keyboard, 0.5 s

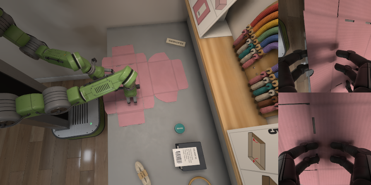R -66 799 279, 0 100 0, -13 0 99, 25, tips 18 -20 131, 18 20 131, -18 20 131, -18 -20 131. L -212 792 384, 41 91 6, 90 -41 13, 49, tips 18 32 131, 18 -33 131, -18 -32 131, -18 32 131. Base. Camera 799, -2 94 35, 100 2 0

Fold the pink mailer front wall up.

R> z2 middle 0 1 0 ring 0 -1 0 L> d24 r31 w3 k2 j11 x13 index 0 1 0
